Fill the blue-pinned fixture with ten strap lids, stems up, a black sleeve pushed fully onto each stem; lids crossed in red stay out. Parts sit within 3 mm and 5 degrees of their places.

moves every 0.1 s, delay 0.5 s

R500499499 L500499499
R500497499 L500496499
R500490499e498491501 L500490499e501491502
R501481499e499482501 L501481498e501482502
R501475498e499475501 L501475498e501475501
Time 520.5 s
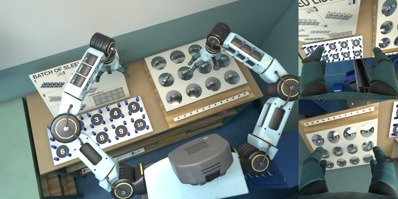C569 R565736383500600500402500482111t519434631i519566631m481566631r481434631e623693334 L461728366500600500598500518112t519566631i519434631m481434631r481566631e434685295

R501475498e499475501 L501475498e501475502
R500481498e499482501 L500481498e501481502
L500490499
hold
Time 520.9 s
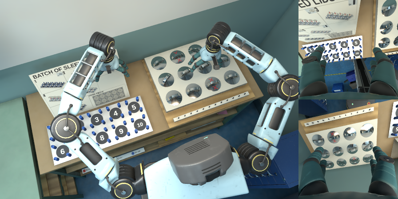C569 R565733383500600500402500482111t519434631i519566631m481566631r481434631e623690334 L461725366500600500598500518112t519566631i519434631m481434631r481566631e434683295

hold
hold
hold
hold
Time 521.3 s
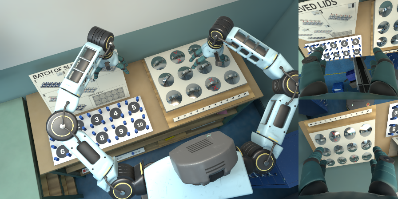C569 R565727382500600500402500482111t519434631i519566631m481566631r481434631e623684334 L461719366500600500598500518112t519566631i519434631m481434631r481566631e434676295

L504500499501500498500
R501500499 L511502500501499493500
L522505500502497485500
L536507501503494476500e491510497
L550505501503489465500e487513494
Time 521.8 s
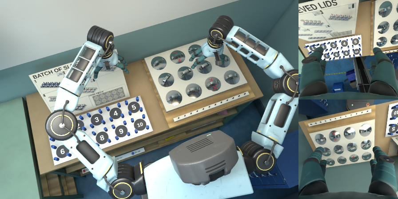C569 R565726382500600500402500482111t519434631i519566631m481566631r481434631e623683334 L461719366500600500598500518112t519566631i519434631m481434631r481566631e434676295

L562497501502484455500e484516492
L569483501499478445500e480522489
L569465503495472437500e477526485
L560446506488465429500e475529482
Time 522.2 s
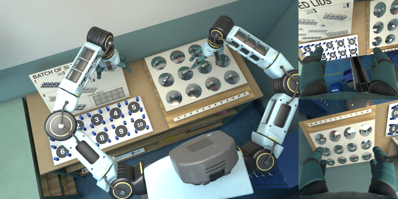C569 R565726383500600500402500482111t519434631i519566631m481566631r481434631e623684334 L467720367513599502597487520112t519566631i519434631m481434631r481566631e433678295

L543429512479459423500e474531477
L518419519469454418500e474532473
L487421526458451416500e475532468
L457435532447451414500e477533466
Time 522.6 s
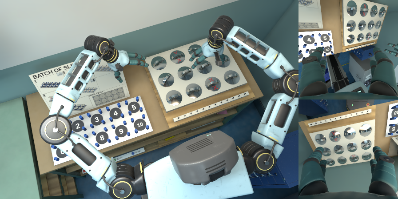C569 R565726383500600500402500482111t519434631i519566631m481566631r481434631e623684334 L489717368560579510571441538112t519566631i519434631m481434631r481566631e427683292

L433463534438452415500e479531462
L418499530430454416500e482529460
L414538518424456420500e485525457
L419575499420458425500e488524456
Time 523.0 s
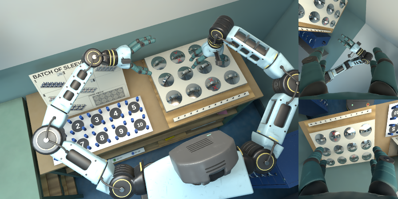C569 R565726383500600500402500482111t519434631i519566631m481566631r481434631e623684334 L501695373592525531497427568112t519566631i519434631m481434631r481566631e421690286

L432604474417460432500e491521453
L449621446416463440500
L466624420417466449500
L482615399420470459500
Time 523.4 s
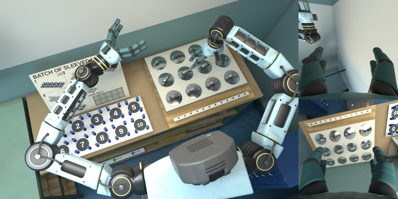C569 R565726383500600500402500482111t519434631i519566631m481566631r481434631e623684334 L476685385557486581426533558112t519566631i519434631m481434631r481566631e413701271

L495598386425476468500
Re499501501 L503577382431481475500e505500460
L509555386438486480500e507496464
L511537396446490485500e507493471
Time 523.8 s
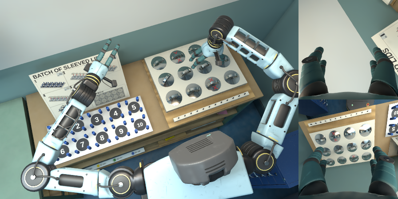C569 R565726382500600500402500482111t519434631i519566631m481566631r481434631e623684334 L455720374526538589469590470112t519566631i519434631m481434631r481566631e411707255

L511522411455494489500
L510511430465497492500
L507505451475499494500
L505502471
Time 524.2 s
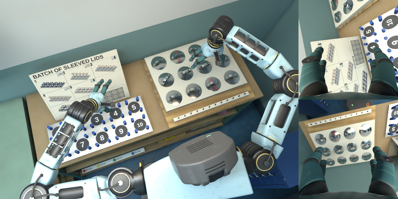C569 R565726382500600500402500482111t519434631i519566631m481566631r481434631e623684334 L454749338529583548509547412112t519566631i519434631m481434631r481566631e412708240

L503501485492500498500
hold
L501499497
hold
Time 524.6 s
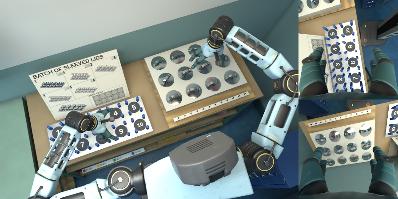C569 R565726382500600500402500482111t519434631i519566631m481566631r481434631e623684334 L458755313537592513518507402112t519566631i519434631m481434631r481566631e415706232

hold
hold
hold
hold
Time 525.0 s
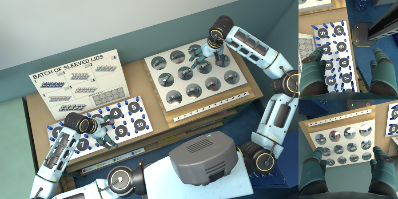C569 R565726382500600500402500482111t519434631i519566631m481566631r481434631e623684334 L458755309539592507518500402112t519566631i519434631m481434631r481566631e415706232

L501499498
hold
hold
L501499499
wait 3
R498501498499500502500
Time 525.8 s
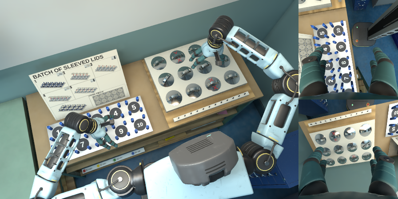C569 R565726382500600500402500482111t519434631i519566631m481566631r481434631e623684334 L458755309539592507518500402112t519566631i519434631m481434631r481566631e415706232

R491504495497499505500
R482507490495498510500e499503502
R470511484491497515500e498505503
R458513477487497521500e498508504
R447513471483498528500e498512505
R438508467479500534500e498515506
R431501464475504539500e499520507
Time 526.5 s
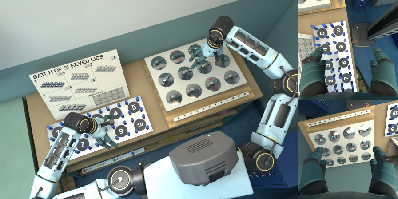C569 R563727382497600498402497482111t519434631i519566631m481566631r481434631e623685334 L458755309539592507518500402112t519566631i519434631m481434631r481566631e415706232

R426491464471508543500e498522508
R424480469466514546500e498525508
R427470479461521547500e499527507
R433463495456528545500e500531506
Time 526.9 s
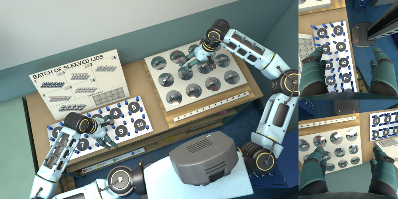C569 R549731375475596484406472481111t519434631i519566631m481566631r481434631e622687336 L458755309539592507518500402112t519566631i519434631m481434631r481566631e415706232

R443464515451536541500e501534505
R455472536445542536500e499535505
R469491555440547528500e500539503
R483518567435549519500e500539502
